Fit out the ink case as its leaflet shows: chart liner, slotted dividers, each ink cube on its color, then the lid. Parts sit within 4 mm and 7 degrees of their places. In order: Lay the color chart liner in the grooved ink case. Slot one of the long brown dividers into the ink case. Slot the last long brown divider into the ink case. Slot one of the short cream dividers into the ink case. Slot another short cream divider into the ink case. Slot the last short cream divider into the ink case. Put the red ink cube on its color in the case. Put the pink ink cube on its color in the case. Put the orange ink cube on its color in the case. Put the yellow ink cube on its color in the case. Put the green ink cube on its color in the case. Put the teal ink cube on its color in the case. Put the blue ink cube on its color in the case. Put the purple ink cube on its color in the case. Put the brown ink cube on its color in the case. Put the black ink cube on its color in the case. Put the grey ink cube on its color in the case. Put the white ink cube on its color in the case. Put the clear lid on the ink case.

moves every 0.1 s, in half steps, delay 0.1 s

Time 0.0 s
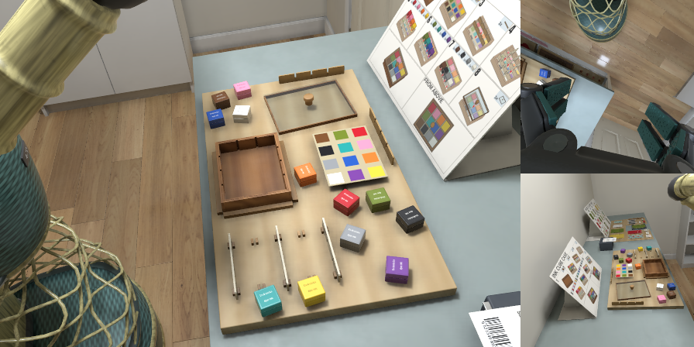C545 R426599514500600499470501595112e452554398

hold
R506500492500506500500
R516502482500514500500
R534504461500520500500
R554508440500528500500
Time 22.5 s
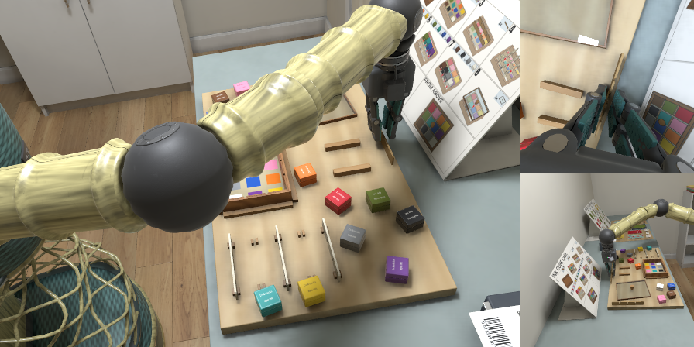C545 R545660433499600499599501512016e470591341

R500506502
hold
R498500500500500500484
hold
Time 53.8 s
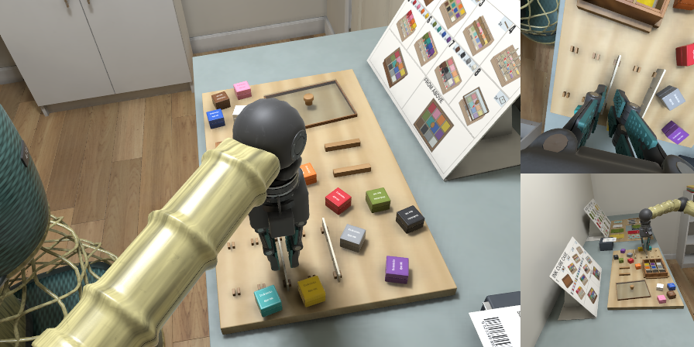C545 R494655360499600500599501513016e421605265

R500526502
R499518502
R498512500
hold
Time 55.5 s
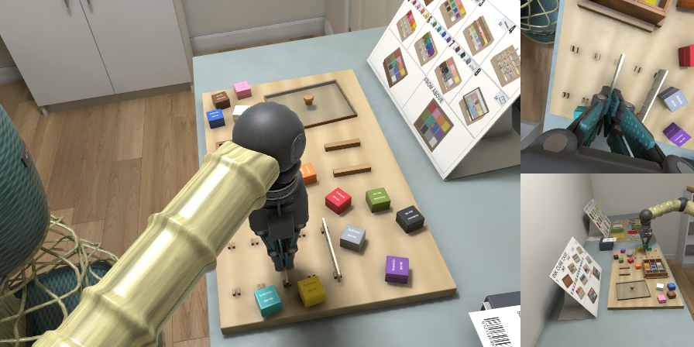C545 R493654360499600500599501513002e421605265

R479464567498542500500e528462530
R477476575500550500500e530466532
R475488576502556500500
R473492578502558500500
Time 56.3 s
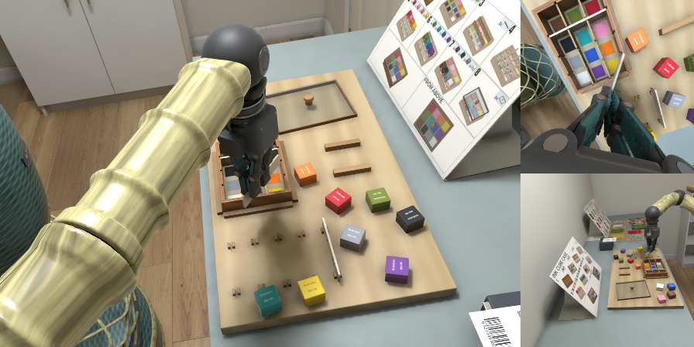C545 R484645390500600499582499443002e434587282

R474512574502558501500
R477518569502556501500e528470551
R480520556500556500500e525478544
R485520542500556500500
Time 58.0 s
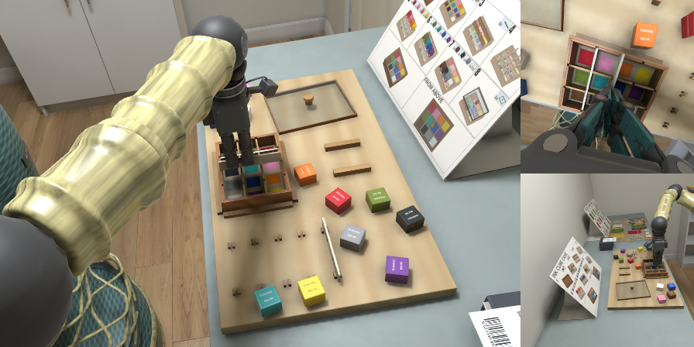C545 R476653412500600500513500401002e443575299

R499500504
hold
R501500504
R500500502
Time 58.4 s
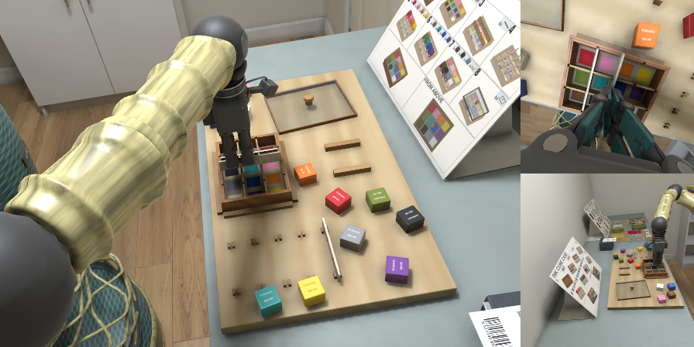C545 R476653413500600500513500401002e443575299

R500500500
R500500498
R500500498
R498504500
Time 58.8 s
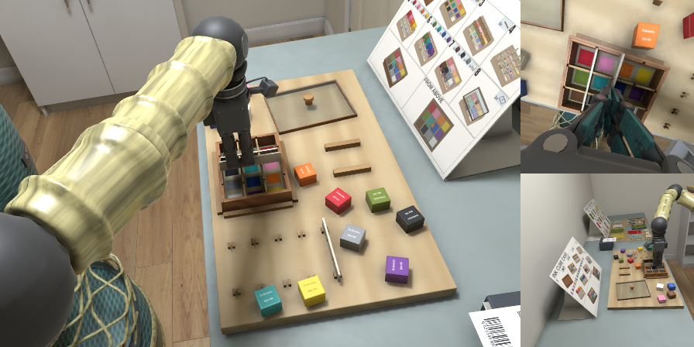C545 R476654413500600500513500401002e443575299

R498506500
hold
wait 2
R500502502
R500506502
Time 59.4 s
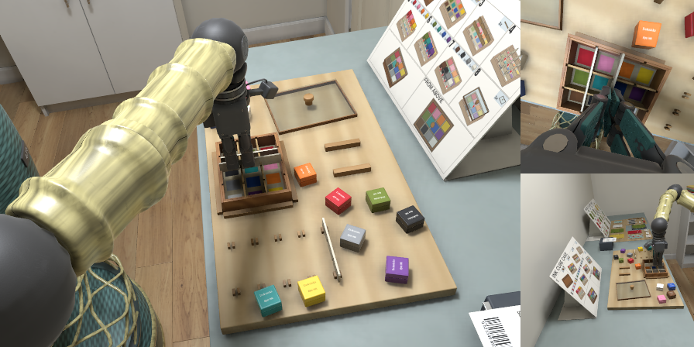C545 R476654413500600500513500401002e443576299

R500508500
R500510500
R498510500
R498510500
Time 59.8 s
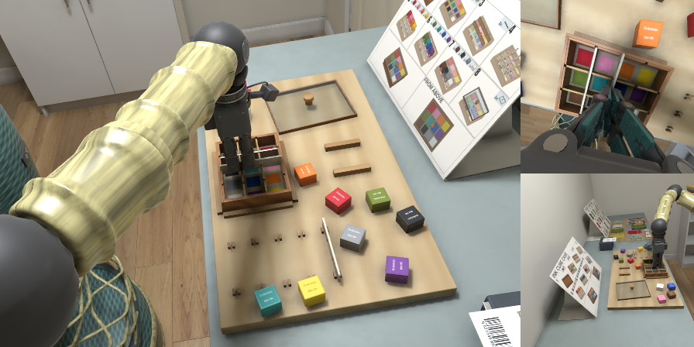C545 R476656413500600500513500401002e444576299

R498508500
R500508500
R500510502
R500510502
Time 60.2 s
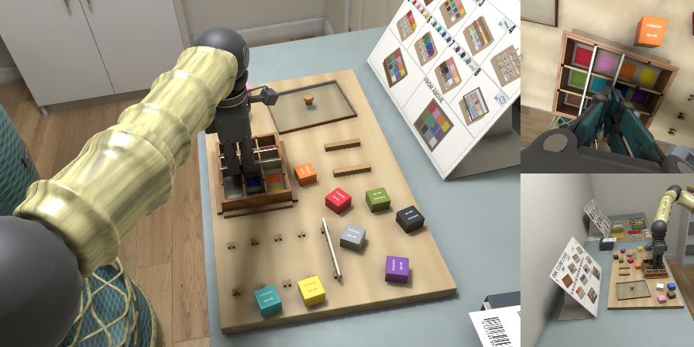C545 R476658413500600500513500401002e444577299

R498508500
hold
hold
hold
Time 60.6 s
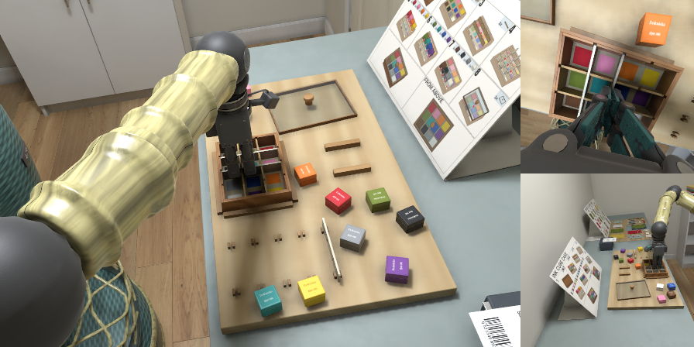C545 R476660413500600500513500401002e444577299

R500500502500500500510
R500500502500500500506
hold
hold
hold
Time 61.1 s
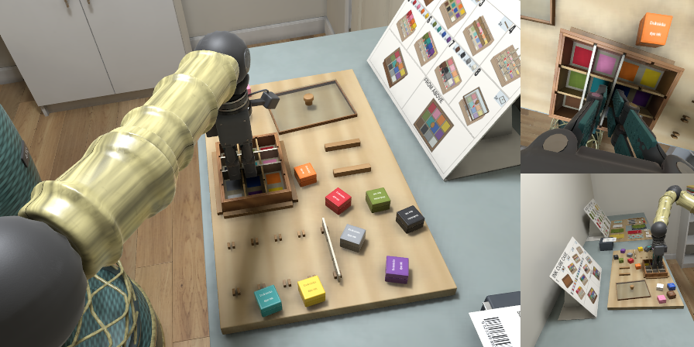C545 R476660413500600500513500401012e444577300

hold
R500492500
R500484500
R498476500
R501470498500498500503
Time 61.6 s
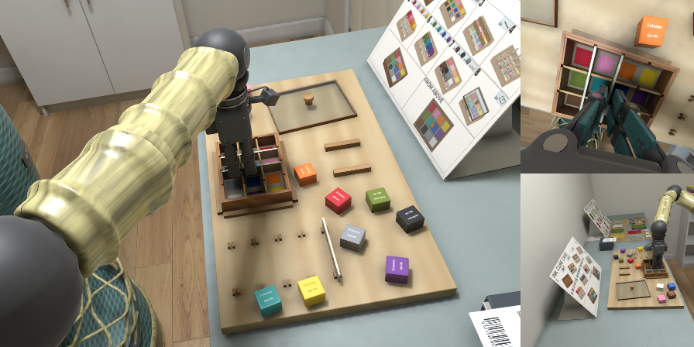C545 R476658413500600500513500401012e444576299

R516462480500486500500
R531458458500470500497
R544466440500456500500e481532455
R550478433500448500500
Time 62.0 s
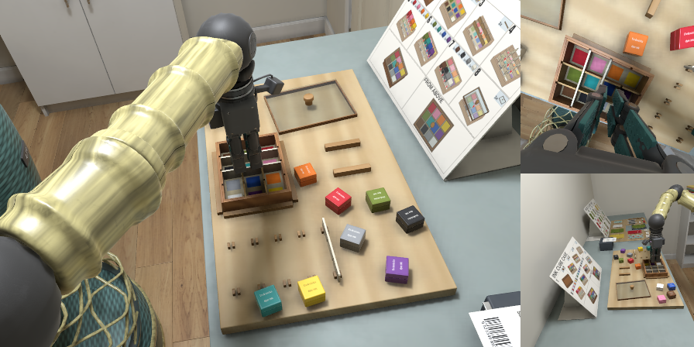C545 R481649406500600501528501404009e441577295

R553488430500444498500
R553490430498442499500
R553494428498442500500
R553498430498442500500
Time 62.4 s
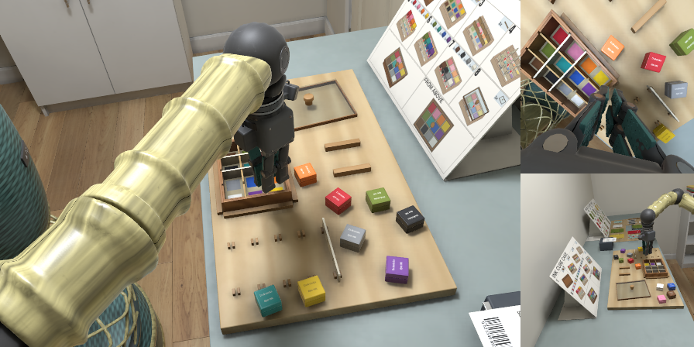C545 R492647391500600501565501424008e436585285

R553502430500444498500
R553506430500442498500
R551510430498442499500
R550516433498442499500
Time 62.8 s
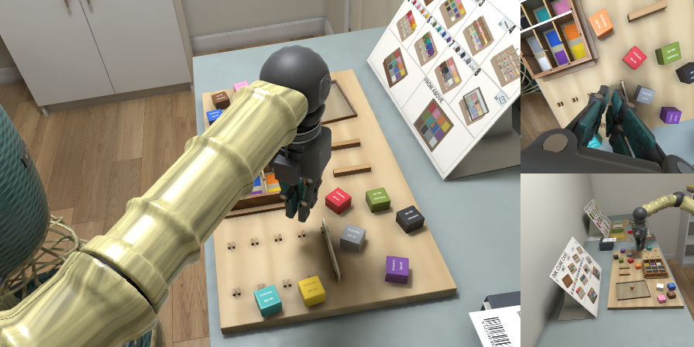C545 R504648375499600501591501459008e433592279

R542518445498444499500
R533520457500444498500
R521520475500452498500
R511516487498462499500
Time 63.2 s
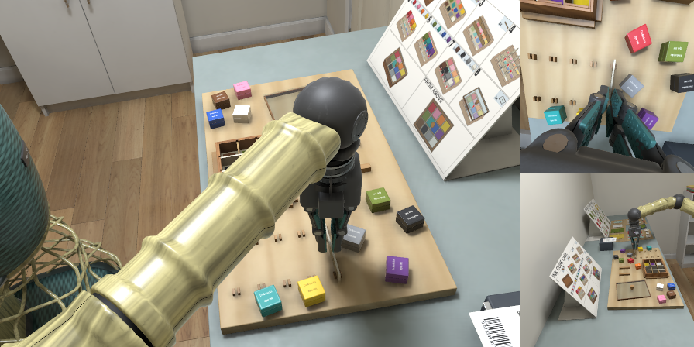C545 R512652364499600501600501500008e431597275

R503508497498478499500e501510498
R500504500
hold
hold
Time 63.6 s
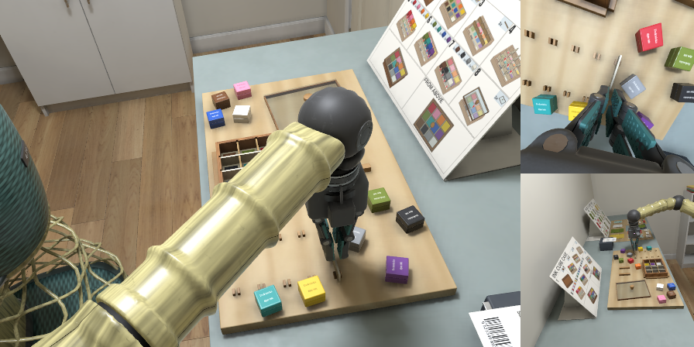C545 R513654362500600500599500514008e431599275

R499498502
hold
R499500502
R500510502
R500520502
R498524500
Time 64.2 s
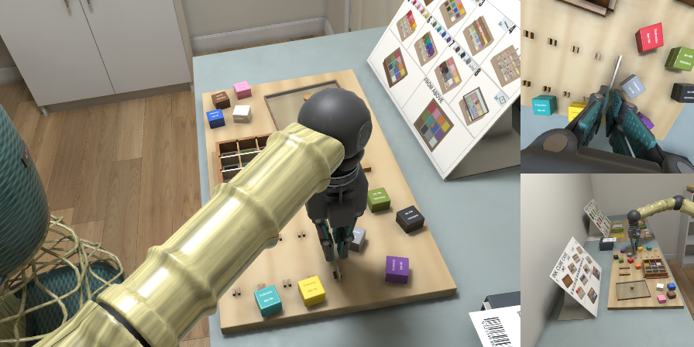C545 R513655363500600500599500513008e432599275

R498524500
R500518500
R500514500
R500510500
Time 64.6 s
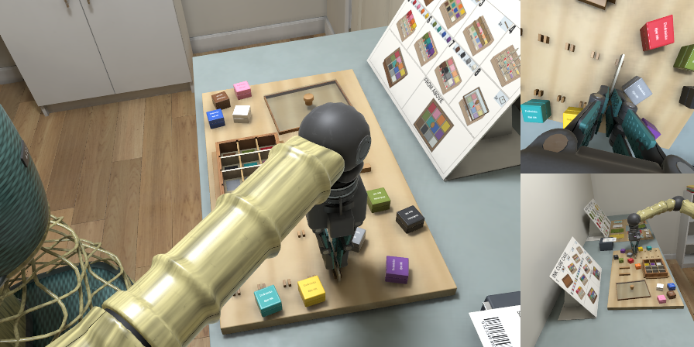C545 R513660363500600499599501513008e432600275

hold
R500502502
R499500502500502500492
hold
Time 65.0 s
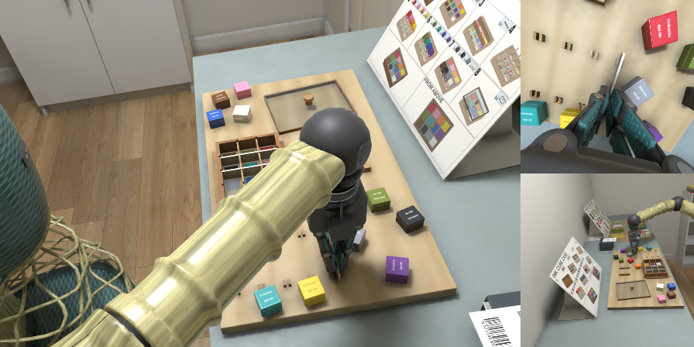C545 R513662363500600500599500513008e432601275

R498498500500500500500
hold
hold
hold
R500488502
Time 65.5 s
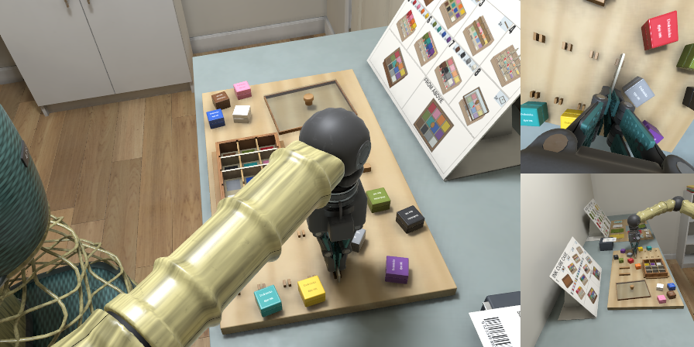C545 R513662363500600500599501513002e432601275

R500474500
R498460500
R495450505500502500500
R482448521500514500500
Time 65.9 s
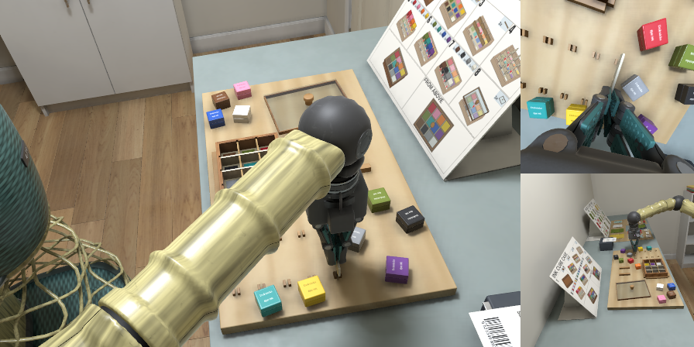C545 R513655362500600500599500513002e431599275

R466452539500528500500
R455464552500542500500
R450476559500552502500
R446486560500556502500
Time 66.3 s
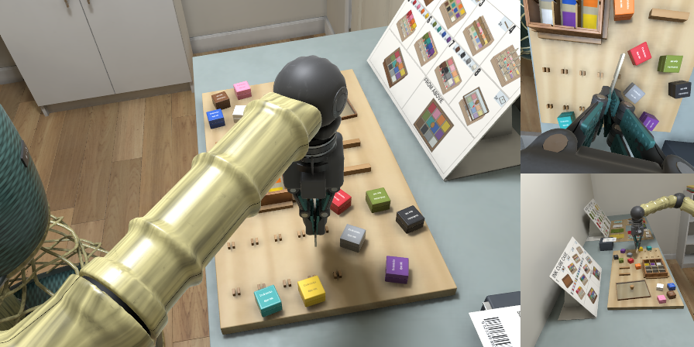C545 R506646371500600500599500488002e431595276

R447490562500556500500e510482516
R447494562500556500500
R447500562500556502500
R444504560502556501500
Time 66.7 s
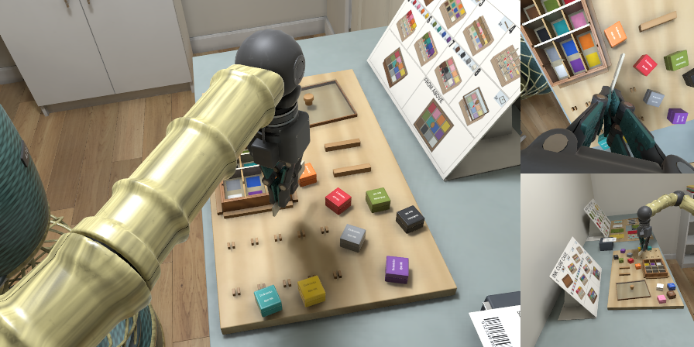C545 R494645384500600499585499448002e433590280

R446506560502556500500
R448510557500558500500
R453516554500556502500
R461520544500556502500
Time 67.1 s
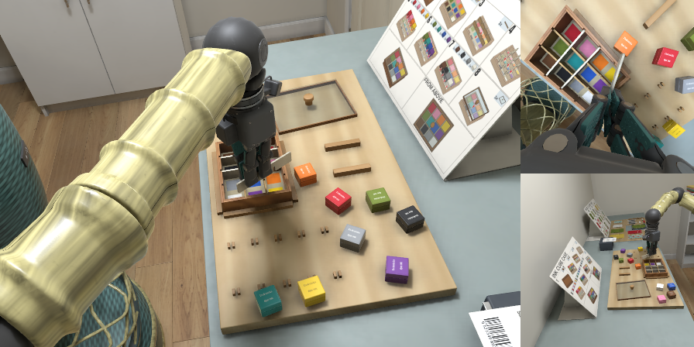C545 R483647397501600499556499417002e436583286

R470520532502554500500
R482518521502548500500
R492514510500536500500e506500507
R497510505500520500500
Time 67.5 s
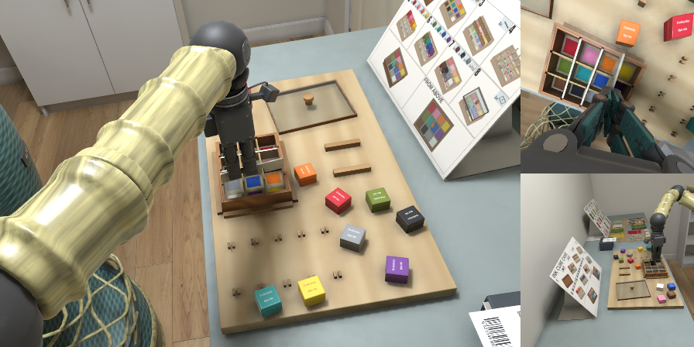C545 R478651403500600499521499402002e438578291

hold
hold
hold
hold
R500504498500504502500
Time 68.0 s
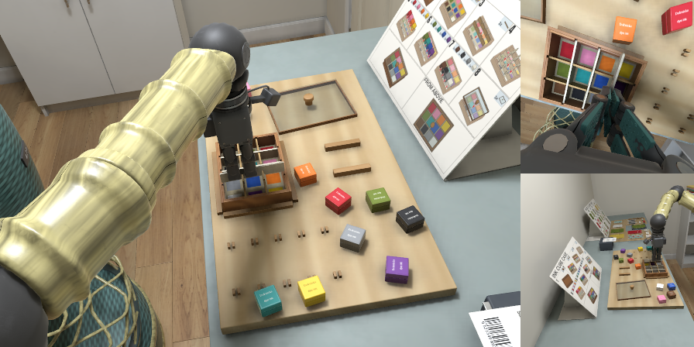C545 R477652404501600499516499401002e438579291

R498508499500506502500
R500508500
R500504502
R499502502
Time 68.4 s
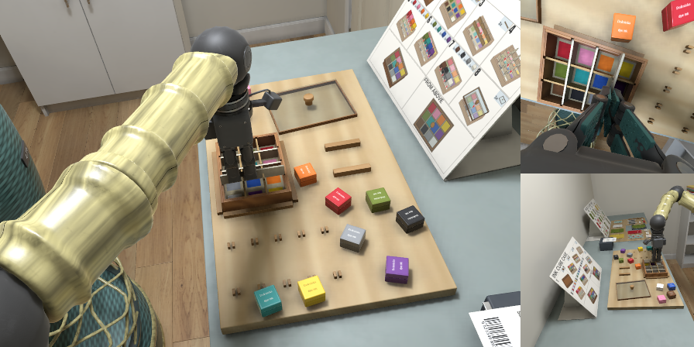C545 R477653403500600500513500401002e439579291

hold
R499500502
R499500504
hold
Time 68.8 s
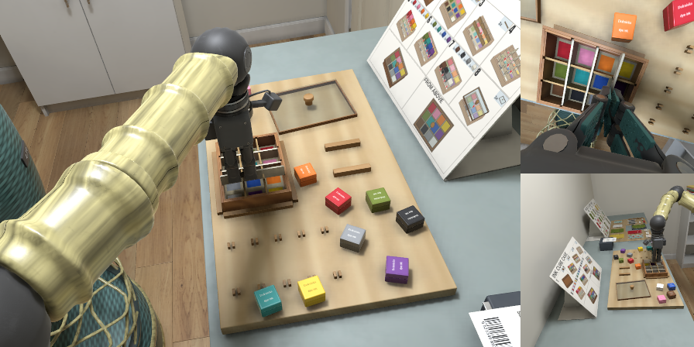C545 R477654403500600500513500401002e439579291

R500500500
hold
R500500498
R500502500
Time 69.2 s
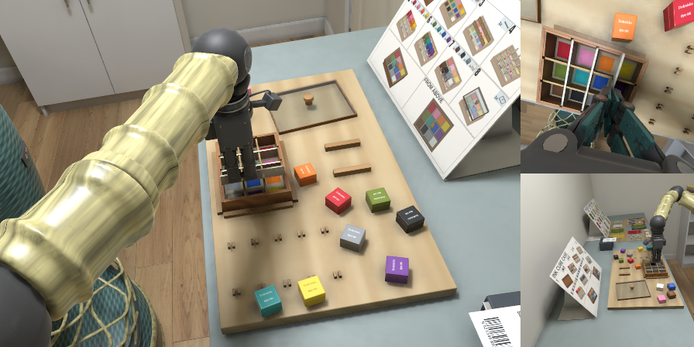C545 R477654404500600500513500401002e439579291

R500504500
R500504500
hold
R499500502
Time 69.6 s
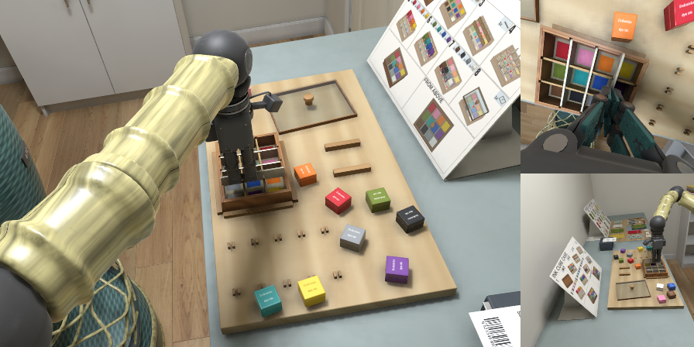C545 R477654403500600500513500401002e439580291

hold
hold
R500504500
R500508500
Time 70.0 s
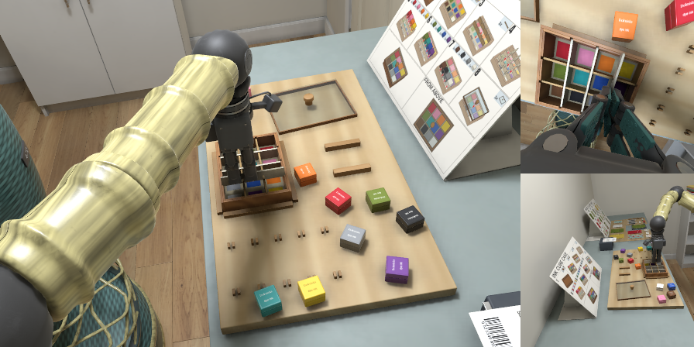C545 R477655404500600500513500401002e439580291

R500510500
R498508500
R499508502
R500510502
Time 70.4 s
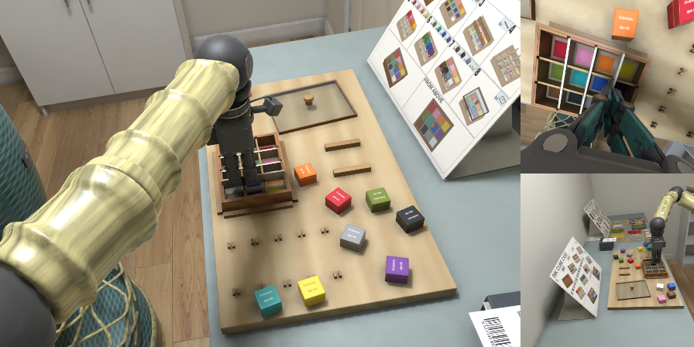C545 R477656403500600500513500401002e439580291

R500510500
R500508500
R500508500
R500508502
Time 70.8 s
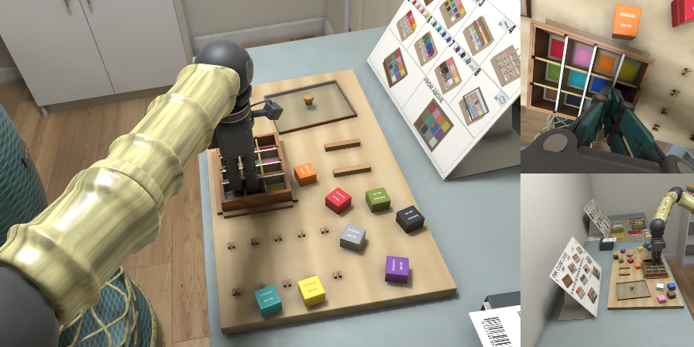C545 R477659403500600500513500401002e440581291

R498506500
hold
hold
hold
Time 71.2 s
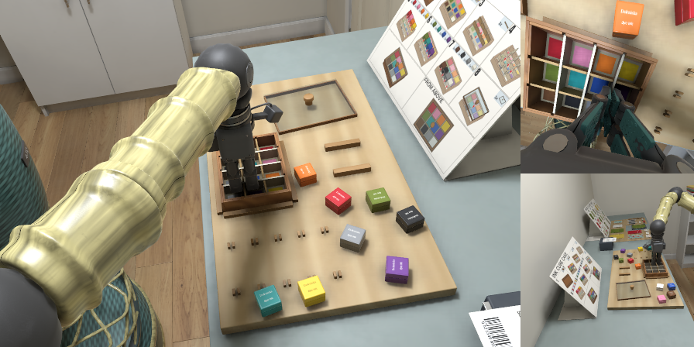C545 R477660403500600500513500401002e440581291

R500500502500500500510
R500498502500500500506
hold
hold
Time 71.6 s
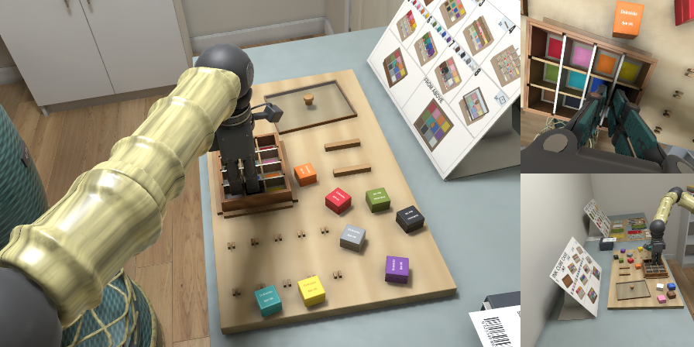C545 R477660404500600500513500401013e440581291

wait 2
R500494500
R498486500
R498476500
R504468499500498500534
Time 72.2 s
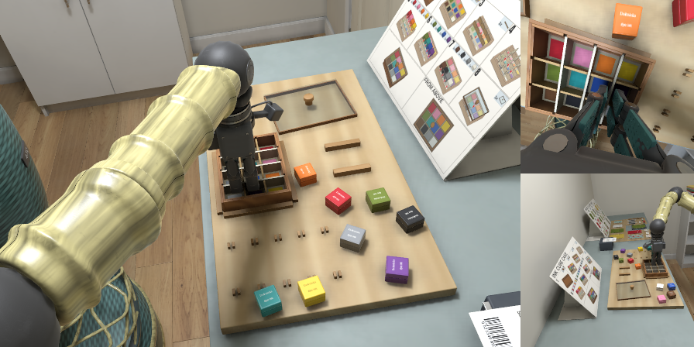C545 R477658403500600500513500401012e440581291

R531458493500492500500
R562450485500482500500
R587460477498472500500
R600478472498468500500
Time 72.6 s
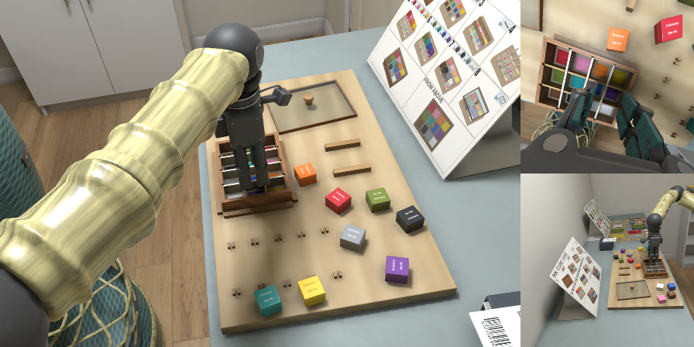C545 R484650402500600500520500402046e439579291

R604496471500466500500e521520511
R606506471500464498500
R594518474500464498500
R579526479500464498500
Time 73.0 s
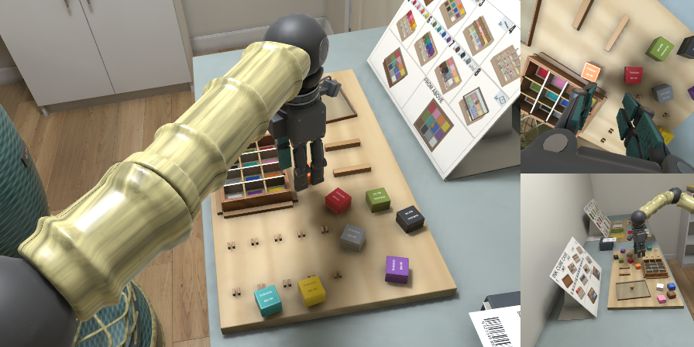C545 R506647395499600500544500410046e443582294

R551528488500470498500
R525526494500478498500
R510516500500488498500
R502506500500496498500
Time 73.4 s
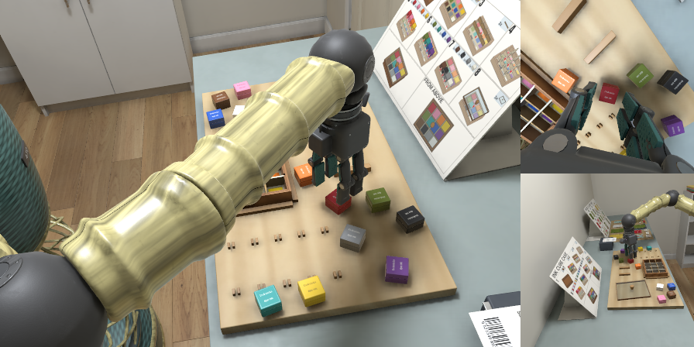C545 R518653392498600499563500422046e447585297

hold
R498500500
hold
hold
R499510502
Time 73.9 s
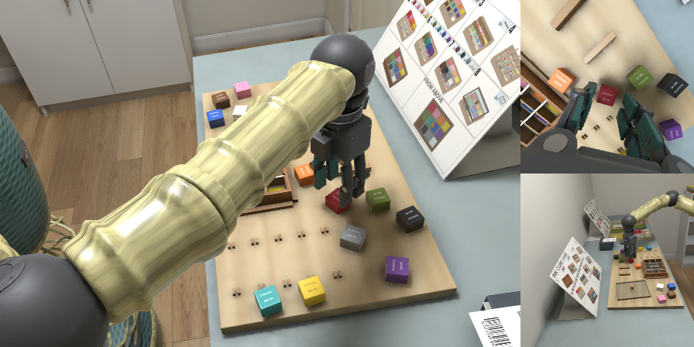C545 R519654392499600499564500423046e447586297

R499520502500498500500
R500522502
R500518500
R498512500
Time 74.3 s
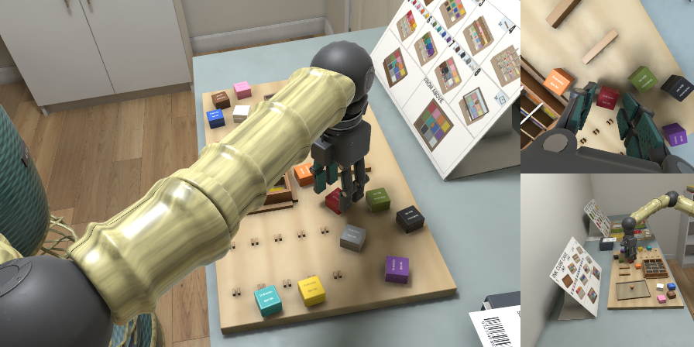C545 R519657392499600499565500424046e447587297

R498506500
hold
R500500502500500498460
R500500502500500498460
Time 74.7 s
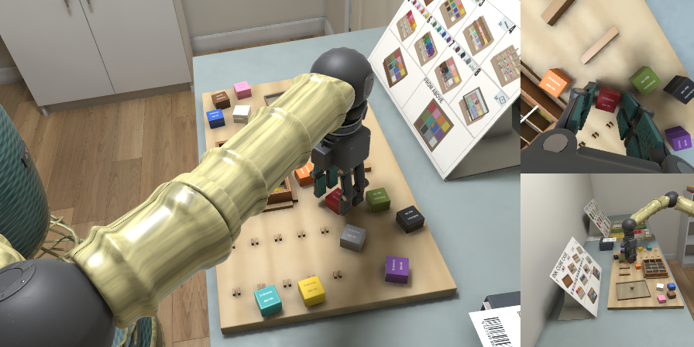C545 R519659392499600499565500424046e447587297

R498500500500500500460
R498500500500500500467
hold
hold
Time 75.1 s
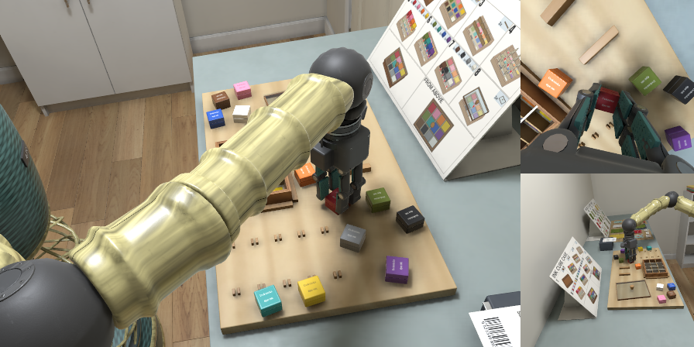C545 R519659392500600499565499424032e447587297

R500488500
R500474500
R499460502
R496450507500502500500
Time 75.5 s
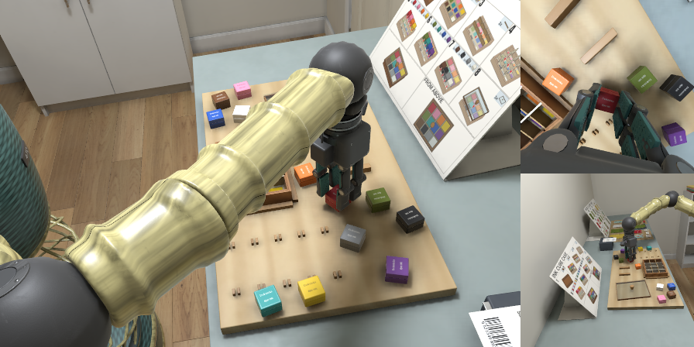C545 R519656392500600499565499424032e447586297

R479446525500508500500
R460448546500514500500
R445460564498522500500e504472526
R439476574500526502500
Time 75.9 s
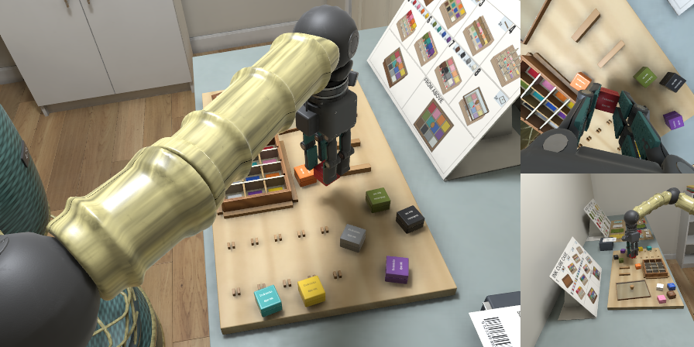C545 R513645399501600499559499419032e446581299

R440490576500528502500
R437496574500530500500
R436506577500530500500
R439512574502528501500
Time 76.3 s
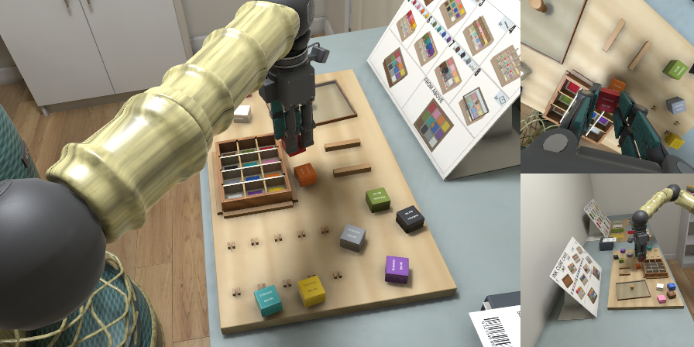C545 R500643415500600498540498408032e448574307

R449520561502528501500
R458524549500528500500
R473524533500524500500
R488520517502518500500
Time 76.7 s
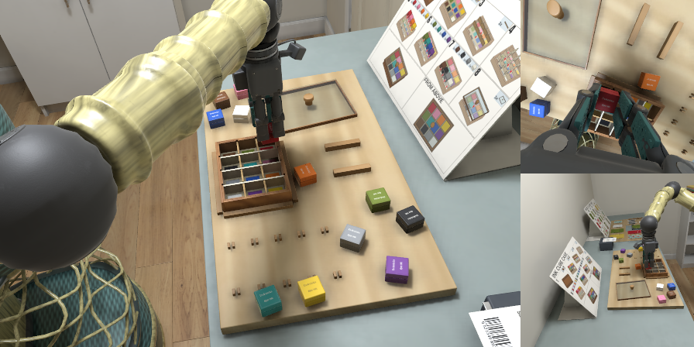C545 R489647428500600498520498402032e450569316

R495512505502510501500
R498504500
hold
hold
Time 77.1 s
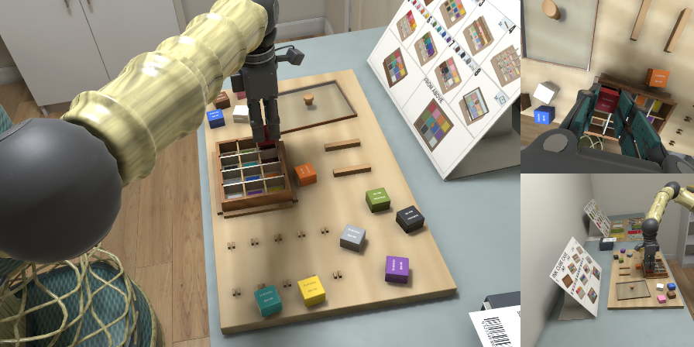C545 R488650429499600499513499401032e451568318

R500502500
R500506500500500498500
R500508500e506508499
R500510500
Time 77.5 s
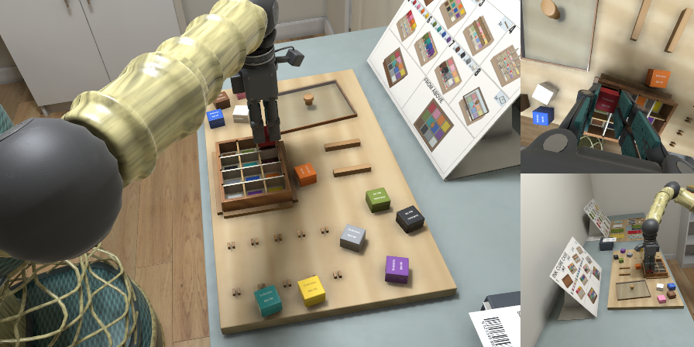C545 R488651429500600499513499401032e451568318

R500512500
R500512500
R499510502
R499510502
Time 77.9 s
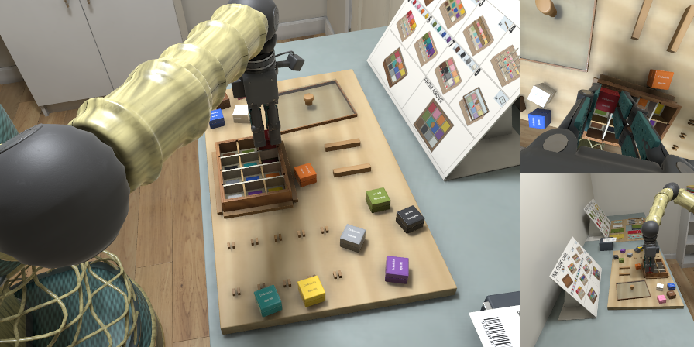C545 R488653429500600499513499401032e452570317

R500510500
R500510500
R500508500500500500510
hold
